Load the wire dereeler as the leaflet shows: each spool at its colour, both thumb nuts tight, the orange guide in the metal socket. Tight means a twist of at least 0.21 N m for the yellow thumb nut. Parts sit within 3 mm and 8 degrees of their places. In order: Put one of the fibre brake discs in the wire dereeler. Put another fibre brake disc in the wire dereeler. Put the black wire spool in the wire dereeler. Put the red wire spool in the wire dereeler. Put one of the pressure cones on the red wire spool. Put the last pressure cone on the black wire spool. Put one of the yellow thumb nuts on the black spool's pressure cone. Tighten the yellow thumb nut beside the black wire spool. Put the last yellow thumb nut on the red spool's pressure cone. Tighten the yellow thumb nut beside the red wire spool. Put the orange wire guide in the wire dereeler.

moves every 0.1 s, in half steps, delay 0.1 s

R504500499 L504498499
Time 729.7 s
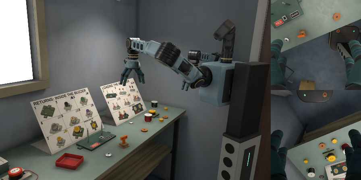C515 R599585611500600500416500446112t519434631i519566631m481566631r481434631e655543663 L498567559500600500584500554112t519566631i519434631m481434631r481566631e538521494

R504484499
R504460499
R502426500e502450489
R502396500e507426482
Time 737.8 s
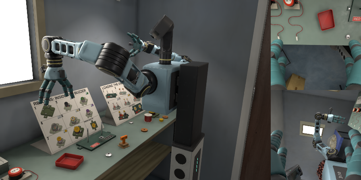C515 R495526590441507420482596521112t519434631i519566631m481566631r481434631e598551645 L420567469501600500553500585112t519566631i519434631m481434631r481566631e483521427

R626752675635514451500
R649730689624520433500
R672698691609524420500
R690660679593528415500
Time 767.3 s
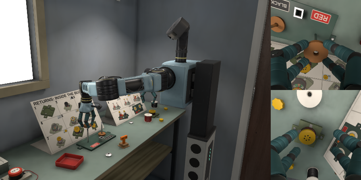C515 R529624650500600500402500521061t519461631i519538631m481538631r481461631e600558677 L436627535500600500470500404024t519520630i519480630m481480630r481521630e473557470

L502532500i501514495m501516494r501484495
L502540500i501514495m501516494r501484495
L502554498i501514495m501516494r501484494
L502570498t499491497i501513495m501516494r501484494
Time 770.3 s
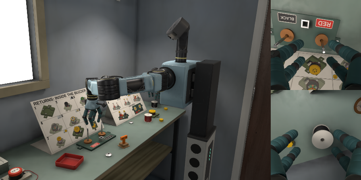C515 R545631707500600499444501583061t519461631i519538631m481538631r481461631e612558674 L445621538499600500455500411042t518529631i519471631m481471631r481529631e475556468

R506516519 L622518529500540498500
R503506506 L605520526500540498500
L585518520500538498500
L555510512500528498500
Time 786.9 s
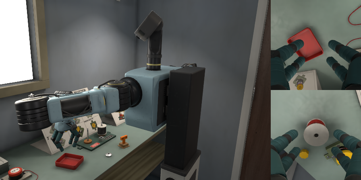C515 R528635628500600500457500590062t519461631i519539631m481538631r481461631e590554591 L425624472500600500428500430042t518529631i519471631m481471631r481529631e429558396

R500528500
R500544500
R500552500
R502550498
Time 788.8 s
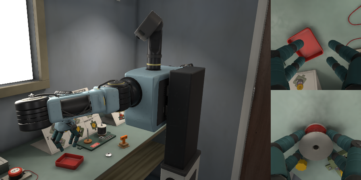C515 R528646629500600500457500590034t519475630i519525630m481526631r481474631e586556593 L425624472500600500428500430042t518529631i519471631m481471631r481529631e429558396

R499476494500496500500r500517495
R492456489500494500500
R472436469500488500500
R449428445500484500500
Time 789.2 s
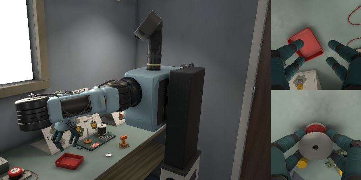C515 R526641627500600500455500589033t519475630i519524630m481526631r481474631e587555593 L426624472500600500428500430042t518529631i519471631m481471631r481529631e429558396

R426432421500478500500
R410442405500474500500
R400452395500472500500
R395460392498470500500
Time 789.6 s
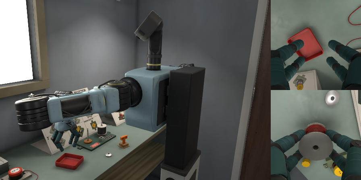C515 R514632615500600501444500583033t519475630i519524630m481526631r481474631e585555594 L425624472500600500428500430042t518529631i519471631m481471631r481529631e429558396

R393464388498468500500
R393466388498466500500e412514541
R393468388500464500500e398508540
R395468388500462500500
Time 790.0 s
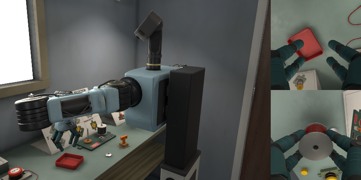C515 R499627600500600500432500573033t519475630i519524630m481526631r481474631e576557599 L425624472500600500428500430042t518529631i519471631m481471631r481529631e429558396

R395468388500462502500
R395468388498462502500
R395468388498462502500
R395468388498462500500
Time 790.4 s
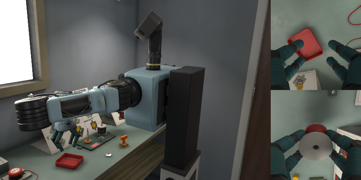C515 R480622581500600500417500556033t519475630i519524630m481526631r481474631e552558604 L425624472500600500428500430042t518529631i519471631m481471631r481529631e429558396

R395468388500462500500
R395468388500462500500e355494477
R395468388500464502500e354488463
R395468388498464502500
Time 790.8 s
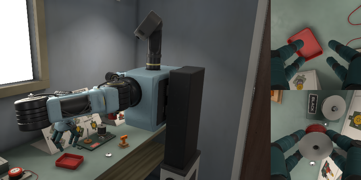C515 R463617564501600500408501538033t519475630i519524630m481526631r481474631e529558602 L425624472500600500428500430042t518529631i519471631m481471631r481529631e429557396

R395470390498466502500
R395472390498468502500
R397480392498470502500
R405492398500472502500
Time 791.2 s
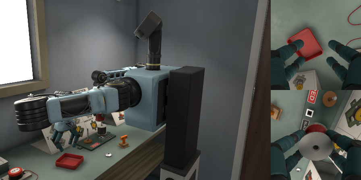C515 R449614549501600500403501523033t519475630i519524630m481526631r481474631e513557595 L425624472500600500428500430042t518529631i519471631m481471631r481529631e430558396

R423514417500476502500
R446528441501480504500
R469528467499486504500
R487518486
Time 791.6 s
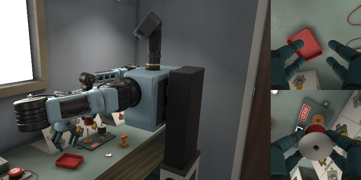C515 R436616535501600501400501509033t519475630i519524630m481526631r481474631e497558581 L425624471500600500428500430042t518529631i519471631m481471631r481529631e430558396

hold
hold
hold
hold
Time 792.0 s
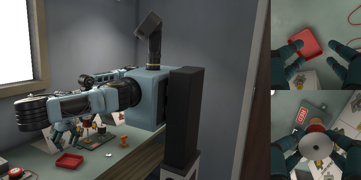C515 R435617535500600500400500508033t519475630i519524630m481526631r481474631e497559581 L425624472500600500428500430042t518529631i519471631m481471631r481529631e430558396

Ri501486496m501482494r501517495
hold
R505498503
R507498505
hold
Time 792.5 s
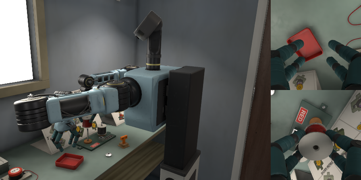C515 R435618535500600500400500508033t519475630i519524630m481526631r481474631e497559581 L425624472500600500428500430042t518529631i519471631m481471631r481529631e430558396

hold
hold
hold
R504510501
R504522501
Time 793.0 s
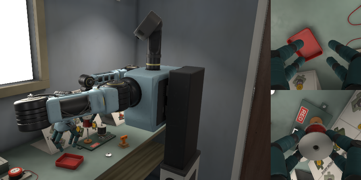C515 R436618536500600500400500508033t519475630i519524630m481526631r481474631e497559581 L425624472500600500428500430042t518529631i519471631m481471631r481529631e430558396

R504528501t499510497i501486495m501482494r501517494
R502528502i501486496m501482494r501517494
R502528500i501486496m501482494r501517495
R502532500i501486496m501481494r501517495
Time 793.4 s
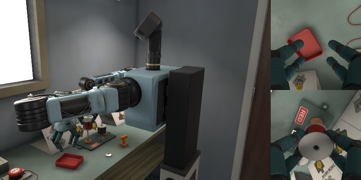C515 R436622536500600500400500508033t519475630i519524630m481526631r481475630e497561581 L425624472500600500428500430042t518529631i519471631m481471631r481529631e430558396

R502546500i501486496m501481494r501517495
R502560502500500500500i501486496m501481494r501517495
R502570502i501486496m501481494r501517495
R504574501i501486496m501481494r501517495
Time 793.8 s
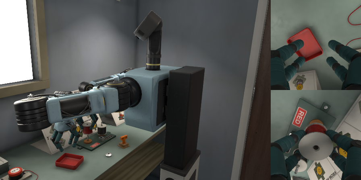C515 R436631536500600500400500508033t519475630i519524630m481526631r481475630e497565580 L425624472500600500428500430042t518529631i519471631m481471631r481529631e430558396

R504564501i501485496m501481494r501517495
R504552501i501486496m501481494r501517495
R504530501i501485496m501481494r501517495
R504516501i501485496m501481494r501517495
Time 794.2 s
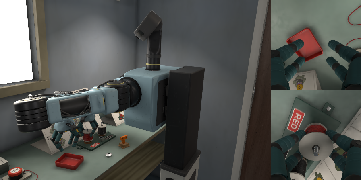C515 R436640535500600500400500508033t519475630i519524630m481526631r481475630e497569579 L425624472500600500428500430042t518529631i519471631m481471631r481529631e430558396

Ri501485496m501481494r501517495
Ri501485496m501481494r501517495
Ri501485496m501481494r501517495
Ri501485496m501481494r501517495
Ri501485496m501481494r501517495
Ri501485496m501481494r501517495 Lt500505501i500494501m500495501r500505501
Ri501485496m501481494r501517495 Lt500517503i500482503m500483503r500517503
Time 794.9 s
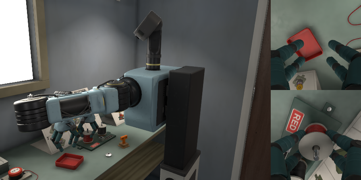C515 R436641535500600500400500508033t519475630i519525630m481526631r481475630e497569579 L425624472500600500428500430044t518530631i519470631m481470631r481530631e430558396

Ri502485496m501481494r501517495 Lt500528502i500471501m500471501r500529501
Ri502485496m502481494r502517495 Lt500528500i500469499m500468499r500532499
Ri502485496m502481494r502517495 Lt500521497i500477497
Ri502485496m502481494r502517495
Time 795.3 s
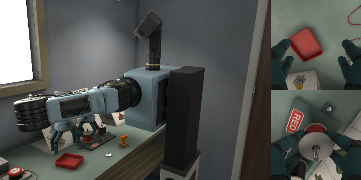C515 R436641535500600500400500508033t519475630i519525630m481526631r481475630e497569579 L425624472500600500428500430105t518561633i519440632m481439633r481561633e430558396

Ri502485496m502481494r502517495
Ri502485496m502481494r502517495
Rt500507498i501489497m501486496r501513496 Lt500495500i500506500m500505499r500495499
Rt500502499i500496499m500495499r500504499 L509502506500504500500t500487500i500512500m500511499r500489499
R502498502t500499500i500501500m500501500r500499500 L519504513500508500500i500512500
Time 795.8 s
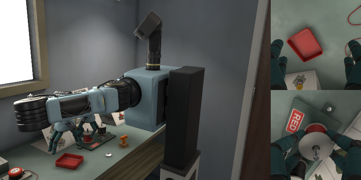C515 R436641535500600500400500508033t519475630i519525630m481526631r481475630e497569579 L425624472500600500428500430112t518564631i519435631m481436632r481564632e430558396

R502496502t500497500i500503500m500503500r500497500 L528508519500514500500t500488500i500511500m500511500r500489500
Rt500495500i500505500m500505500r500495500 L533512524500516500500t500488498i500511500m500512500r500488500
R502494502t500489500i500511500m500510500r500489500 L540514529500518500500t500488493i500511496m500512497r500488497
R502492502t500490500i500512500m500508500 L545516534500520500500t500486487i500511491m500512492r500489492
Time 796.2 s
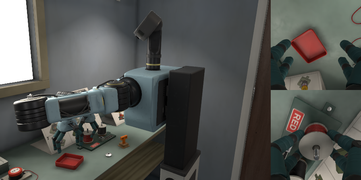C515 R436640536500600500400500508042t519471630i519529630m481530631r481471630e497569579 L429626474500600500424500435079t518546630i519451631m481451631r481549631e427559400

R502474500t500494501i500508500r500493500 L550518539500522500500t500484483i500515485m500515485r500486485
R504454501t500505501i500495500m500495500r500505500 L555520540500524500500t500487486i500515483m500515483r500485483
R512424510500502500500t500505501i500495501m500495501r500505501 L557522542500524500500t500491490i500513486m500512486r500487486
R525406524500504500500t499505500m500495500 L557522544502526500500t500497496i500509490m500509490r500490490
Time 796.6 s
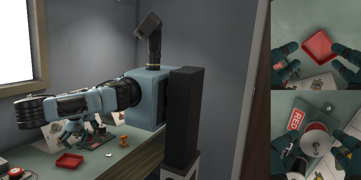C515 R436636536500600500400500508053t519466631i519535631m481535631r481466631e498566580 L436629480500600499417500444043t518528613i519468616m481468617r481532617e423561407

R549412552500508500500t499501500i500499500m500499500r500501500 L560522545502526500500t500498498i500503496m500503496r500496496
R571434580500512500500t500505499i500494499m500494499r500506499 L560522545502526500500t500498499i500503498m500503498r500498498e478514567
R589462601500516498500t500502500i500497500m500497500r500503500 L559520543500528500500t500499500i500501500m500501500
R597482612500520498500t500505499i500492499m500492499r500508499 L557520544500528500500t500497499i500505498m500505498r500495498
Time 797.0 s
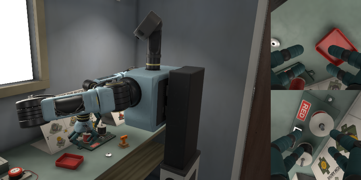C515 R443624544499600500401499512044t518470631i519530631m481530631r481470631e507561590 L445632487500600500410500456034t518525609i519474610m481474610r481526611e420564418

R602494615500522498500t500500501i500499500m500499500r500501500 L557520544500528500500t500499499i500501499m500501499r500499499
R602500615500524498500i500501500m500501500r500499500 L557522542500528500500t500496498i500505498m500505498r500495498
R602502615500524498500 L557524542502528500500t500501500i500499500m500499500r500501500
R602504615502524498500 L557524542502526500500m500499500
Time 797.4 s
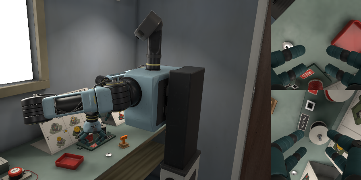C515 R458622561499600500403499524041t519471631i519528631m481528631r481473631e527560601 L453636494500600499404500471028t518522608i519478609m481477609r481523609e418567429

R604504614502524498500 L557524542502526500500
R601506613502524498500 L555526540500524500500r500501500
R599504611500522498500 L552528537500524500500
R594504604500520498500 L545528534500522500500
